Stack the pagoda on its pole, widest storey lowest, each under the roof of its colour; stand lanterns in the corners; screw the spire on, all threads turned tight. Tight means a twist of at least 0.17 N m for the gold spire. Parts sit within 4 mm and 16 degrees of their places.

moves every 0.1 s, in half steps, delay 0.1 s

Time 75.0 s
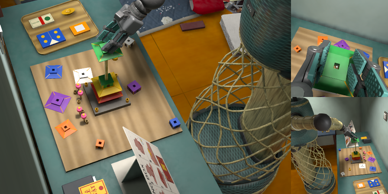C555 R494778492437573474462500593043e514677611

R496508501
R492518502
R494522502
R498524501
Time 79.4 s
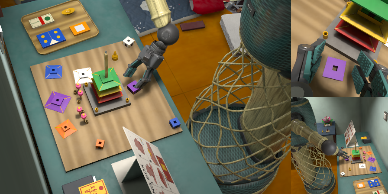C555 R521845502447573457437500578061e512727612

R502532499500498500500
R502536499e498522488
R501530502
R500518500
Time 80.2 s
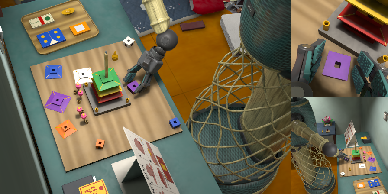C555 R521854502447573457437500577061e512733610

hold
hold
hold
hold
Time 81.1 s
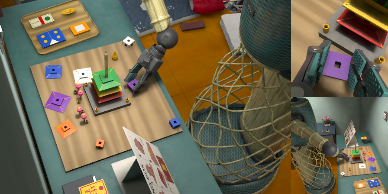C555 R521850502447573457437500577042e512730611

R487398494500506500500
R482396491500506500500e496416508
R478394490500508500500
R475396489500510500500
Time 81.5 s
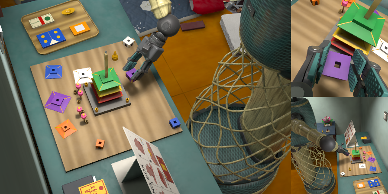C555 R519829502446573459440500580042e511714614

R473396488500510500500
R470396487500510500500
R468398487500512500500
R468398485501512502500
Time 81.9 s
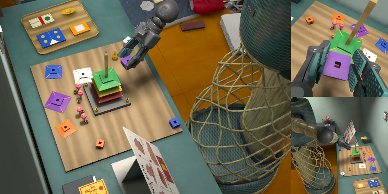C555 R513806499443573463446501584042e513696615

R463402483501514502500
R456408481500514500500e511420484
R447432479500514500500
R444454478500514500500
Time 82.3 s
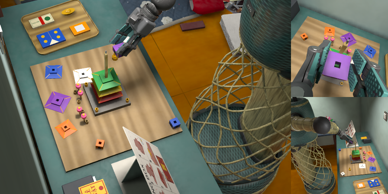C555 R505785496439573469454500589042e515679614

R456482483500510500500
R471498488500506500500
R485502494
hold
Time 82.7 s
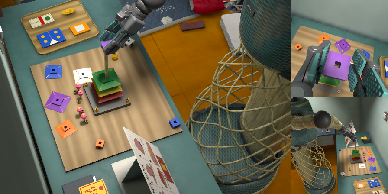C555 R495779493437573474462500592042e515674609

hold
R496510501
R490520501
R492526501
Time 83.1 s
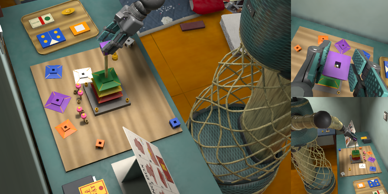C555 R494780493437573474462500592042e514674609

R498528501
R502530499
R502536499
R502558499
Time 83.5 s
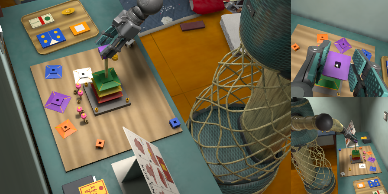C555 R493786493437573474462500592042e513679608

R500580500
R500594500
R501596502
R503588501
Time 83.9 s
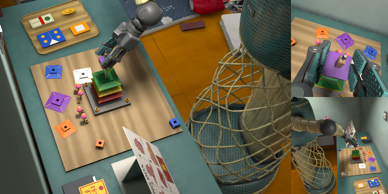C555 R493803493437573474462500592042e509691605

R502578499
R500554500
R500532500500500500511
R502514499
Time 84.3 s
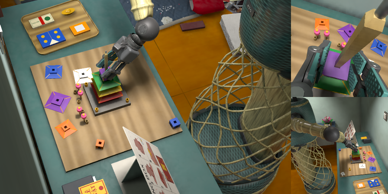C555 R493819493437573474462500592042e507705602

hold
hold
hold
hold
R515490506
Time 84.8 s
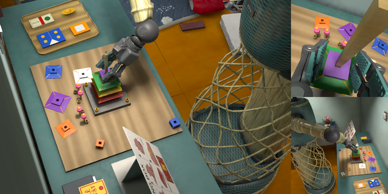C555 R493821493437573474462500592054e507706601

R530480513e504486507
R544472519
R550468524500498500500
R533474536501490502500
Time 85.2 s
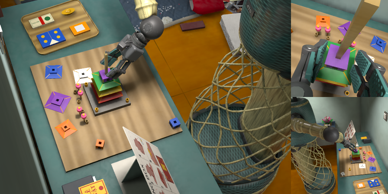C555 R499817495437573474462500592054e507704604

R508486550500480500504
R476500556502470499500
R450508554500464500500
R428518543500462500500
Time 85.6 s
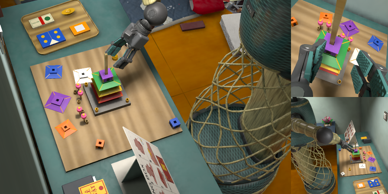C555 R501814505441573465449500586058e514698618

R413528529500462500500
R406532508500466500500
R402538490502468499500
R405540472502470499500
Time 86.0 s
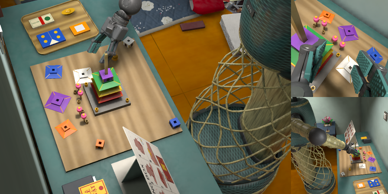C555 R483820511453573450428500569058e519694626

R411544460500474500500
R418546449500476500500
R424548443500476500500
R431550436500478500500
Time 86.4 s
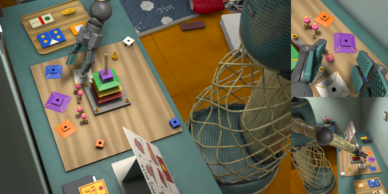C555 R463829503465573442415500552058e512699614

R436552433500480500500
R447548435501482502500
R457542440501484502500
R473532456500490500500
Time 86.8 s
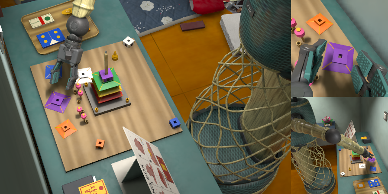C555 R449840489475573437407500537058e506711598

R484520471500494500500
R494508487
hold
hold
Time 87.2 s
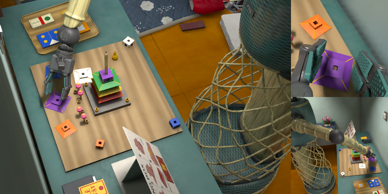C555 R445845483479573435405501531058e504717590

hold
R499508498
R499518498
R499528498
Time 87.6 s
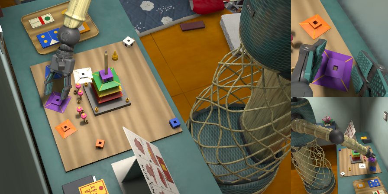C555 R445846483479573435405500531058e504717590

R497532499
R499526498
R499514498
R500508500
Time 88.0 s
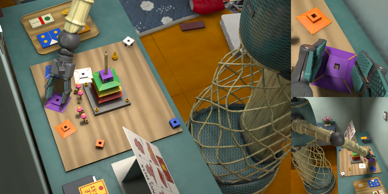C555 R444852482479573435405500531058e504723589

hold
hold
R502498499500500500479
hold
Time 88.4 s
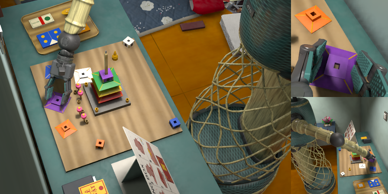C555 R444853482479573435405500531058e504724589

hold
R500500500
hold
hold
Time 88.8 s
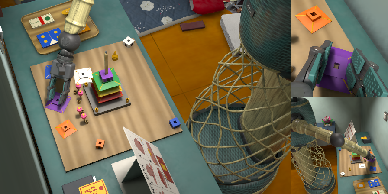C555 R444853482479573435405500531038e504724589

R502482499
R504460499500502500500
R510430499500508500500
R521406499500516500500
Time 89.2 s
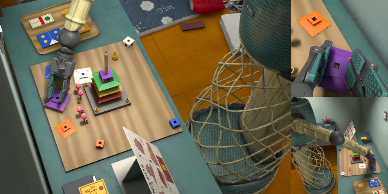C555 R445847482478573436406500533038e504720590

R530396501500524500500
R536396501500526500500e507388508
R540396500500528500500e510386499
R542396499500528500500e515386493
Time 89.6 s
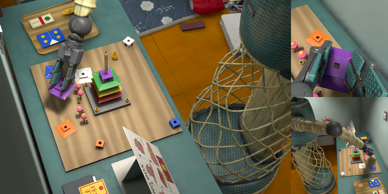C555 R451825483466573440413500549038e505698593

R546398500500528500500
R546398500500528500500
R549402503501528497500
R552404504501526497500
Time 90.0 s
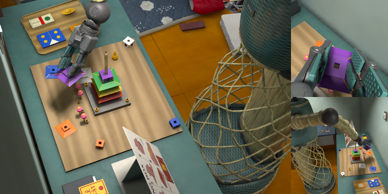C555 R461803484454573449426500567038e509675593

R556406505500528500500e534404487
R564412509500530500500
R574424514500530500500
R584438519500532500500
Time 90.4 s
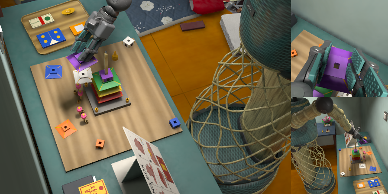C555 R474783486444573460442500581038e516655591

R583468523501530497500e515464489
R575492522502524499500e503484484
R554506516500516500500e496502487
R533512510500510500500e493508492
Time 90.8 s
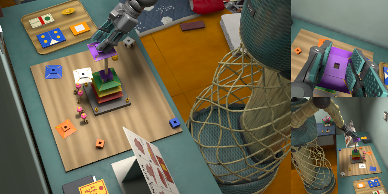C555 R491777491438573472459500591038e520647590

R515508506e496506495
Re499502496
R501500497
hold
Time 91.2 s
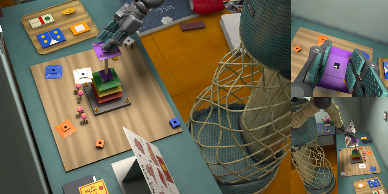C555 R494778493437573474461500592038e519648589

hold
hold
R496508501
R492516502
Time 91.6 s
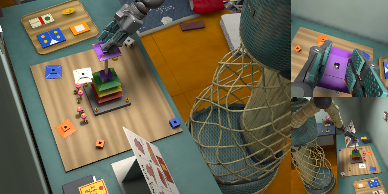C555 R494778493437573474461500592038e519648589

R494522502
R498526501
R500528500
R500530500500502500500
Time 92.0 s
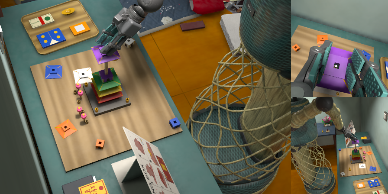C555 R493784493437573474461500592038e516652589

R502546499
R502566499
R500582500e469572483
R500588500e469576483
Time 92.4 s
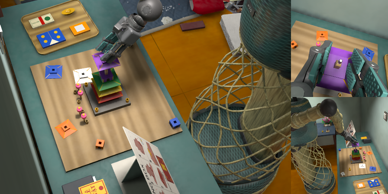C555 R493795493437573474462500593038e512662587

R502580499e474572485
R500566500e480560485
R501546502e487540494
R500526500500500500511
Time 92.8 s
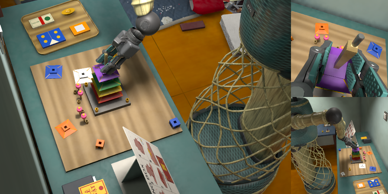C555 R493812493437573474462500593038e506677583

R500512500
R500502500
hold
hold
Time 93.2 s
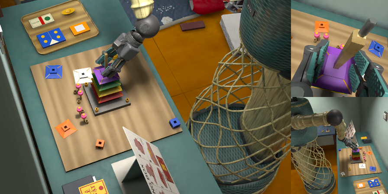C555 R493814493437573474462500593049e505681583

hold
R515492506
R529482512
R546472519
R555468526500498500507
